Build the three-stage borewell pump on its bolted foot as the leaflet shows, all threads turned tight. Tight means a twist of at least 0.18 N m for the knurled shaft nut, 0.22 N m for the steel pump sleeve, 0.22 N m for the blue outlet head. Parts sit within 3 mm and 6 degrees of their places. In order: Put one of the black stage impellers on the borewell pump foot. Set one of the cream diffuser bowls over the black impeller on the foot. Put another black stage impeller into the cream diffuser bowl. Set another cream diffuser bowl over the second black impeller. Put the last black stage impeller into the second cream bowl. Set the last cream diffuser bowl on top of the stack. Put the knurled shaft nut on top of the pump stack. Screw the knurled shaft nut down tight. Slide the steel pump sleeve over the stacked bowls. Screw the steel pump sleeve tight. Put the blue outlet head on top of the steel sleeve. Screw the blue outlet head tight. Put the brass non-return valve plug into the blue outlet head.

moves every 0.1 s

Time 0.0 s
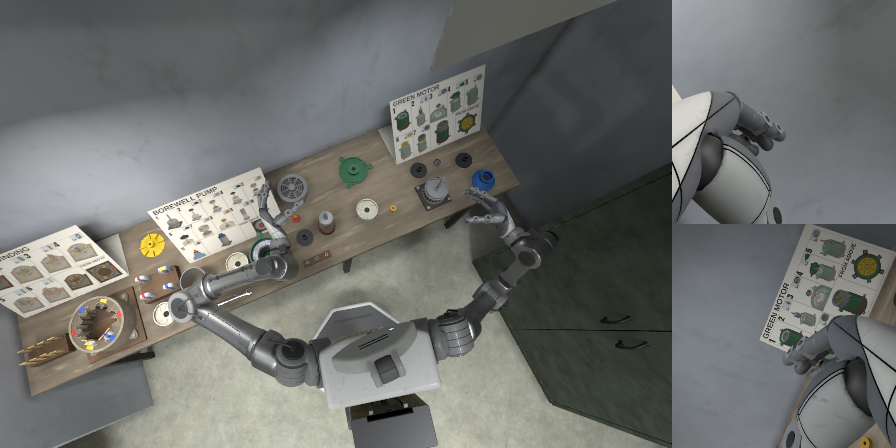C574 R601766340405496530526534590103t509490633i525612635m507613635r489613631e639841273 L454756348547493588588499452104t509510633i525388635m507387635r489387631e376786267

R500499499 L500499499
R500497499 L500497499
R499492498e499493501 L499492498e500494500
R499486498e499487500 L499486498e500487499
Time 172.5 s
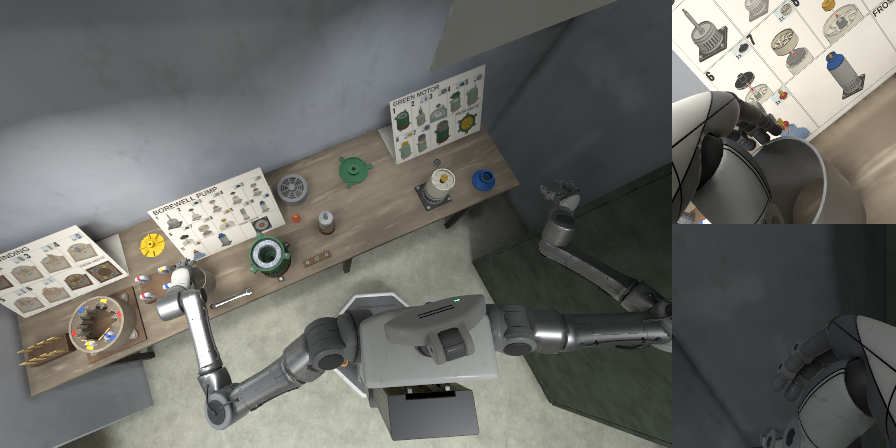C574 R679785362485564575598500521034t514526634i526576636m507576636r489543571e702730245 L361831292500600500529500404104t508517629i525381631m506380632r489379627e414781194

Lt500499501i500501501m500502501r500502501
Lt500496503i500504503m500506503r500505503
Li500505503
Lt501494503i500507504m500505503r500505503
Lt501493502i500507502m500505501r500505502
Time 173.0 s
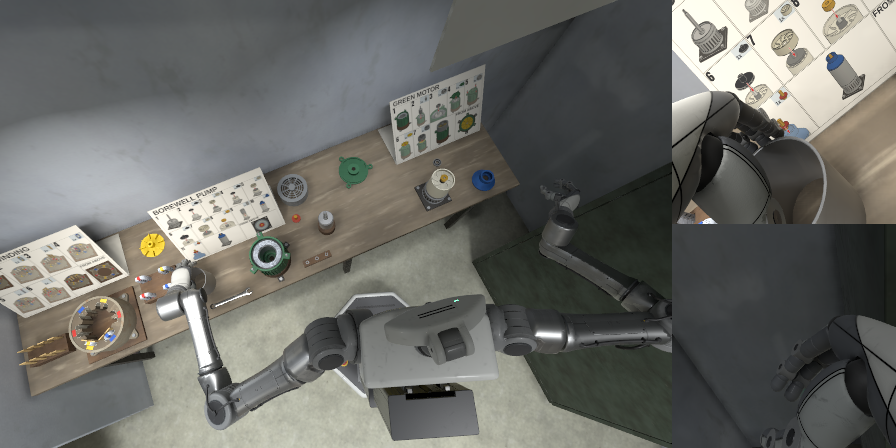C574 R679785362485564575598500521034t514526634i526576636m507576636r489543571e702730245 L361831292500600500530500404104t508513632i525385634m506386635r489384630e414781194

Lt501493502m500505501r500506501
Li500505501m500505500r500505500
Lt500504499i500497499m500505500r500505500
Lm500505500r500505500
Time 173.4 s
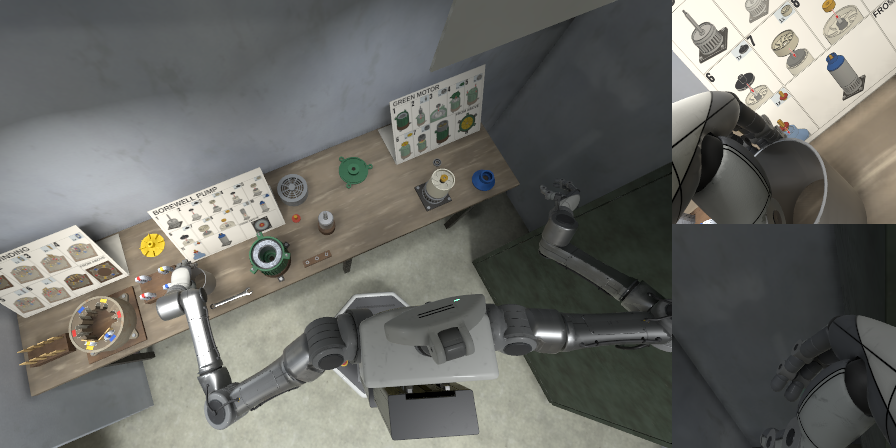C574 R679785362485564575598500520034t514526634i526576636m507576636r489543571e702730245 L361831292500600500530500404101t509509633i525391636m506392635r489391631e414781194

Lm500505500r500505500
Lm500505500r500505500
Lt500489503i500504501m500503500r500501500
Lt500477504i499510502m500506500
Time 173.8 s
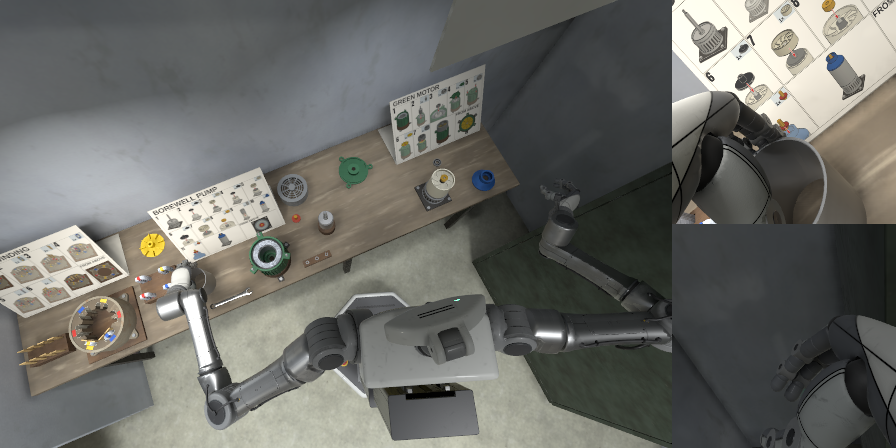C574 R679785362485564575598500521034t514526634i526576636m507576636r489543571e702730245 L361831292500600500529500404101t509510633i525390636m506395635r489397631e414781194

Lt500468504i499515503m500509500
Lt500471503
Lt500471503i499516503m500512500r499502500e505512504
Lt500472503e510522508
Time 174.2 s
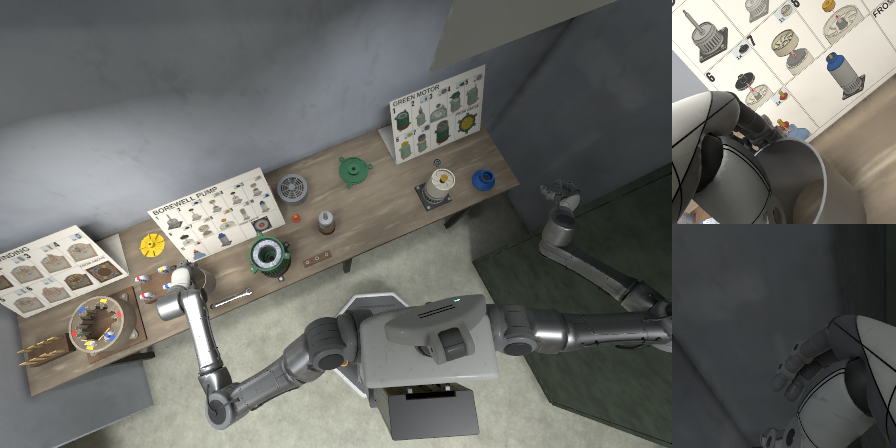C574 R679785362484564575598500521034t514526634i526576636m507576636r489543571e702730245 L361831292500600500530500404095t509505634i525392636m506395635r489396631e414783194

L500498499t499472503e510523510
L501490499t499471503r500501500e504510506
L503481501t500470503
L511470508t500469503i498513502m500510499
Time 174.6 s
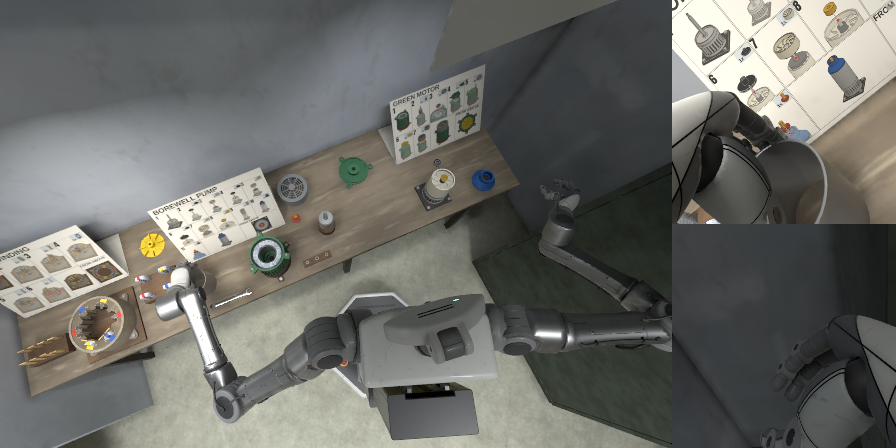C574 R679784362485564575598499521034t514526634i526576636m507576636r489543571e702730245 L361829292501600500530500404096t509507634i525394637m506397636r488398631e417788197

L521462515t500469503
L530457522500501500500t500469503
L535455527500502500500t500470503
L537454529500502500500t500470503m500509500
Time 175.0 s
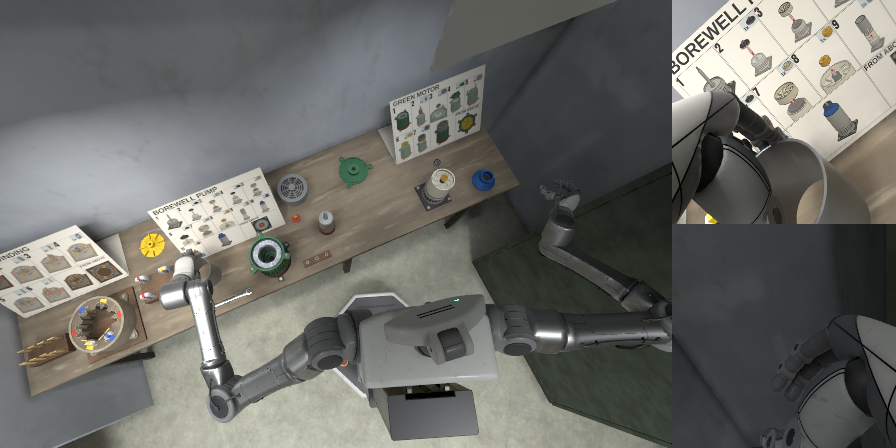C574 R679784362485564575598499520034t514526634i526576636m507576636r489543571e702730245 L372813300500600500529500404095t509507634i525394637m506397635r488398631e413784199

L538453528500502500500t500470503
L538454527500502500500t500470503
L538454528500502500500t500470503
L538454528500502499500t500470503
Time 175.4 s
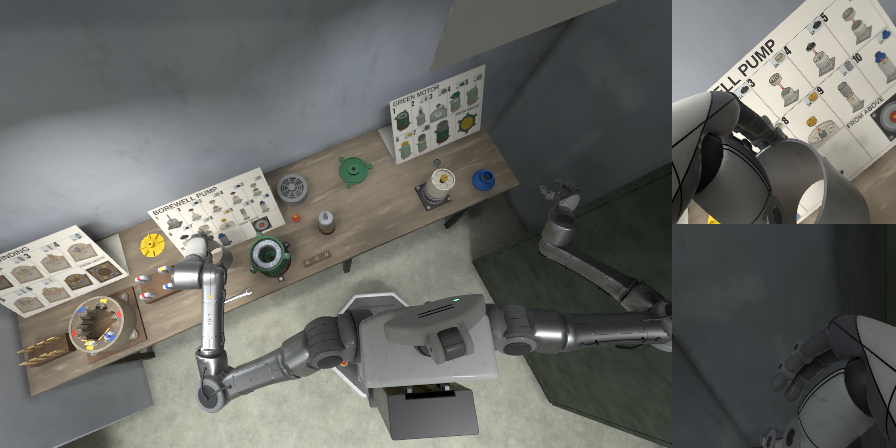C574 R679784362485564575598499520034t514526634i526576636m507576636r489543571e702730245 L387796312500600500526500404095t509507634i525394637m506397636r488398631e406777207

L537454528500502499500t500470503
L538456528501502500500t500470503
L540459528501502500500t499470503
L543464528t499470503
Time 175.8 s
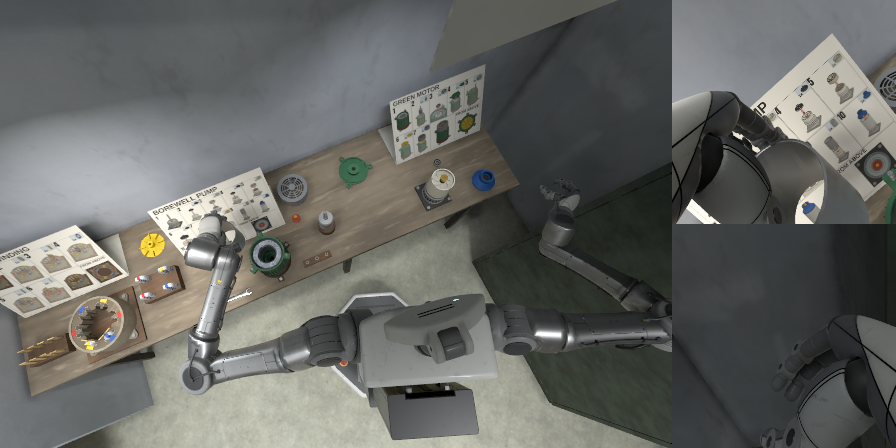C574 R679785362485564575598499520034t514526634i526576636m507576636r489543571e702730245 L403779324500600500524500403095t509507634i525394637m506397636r488398631e397767221

L544468528500502499500t499470503
L546472528500503500500t499470503
L548476528t499470503e489464542
L550481528501502499500t499470503e492463541
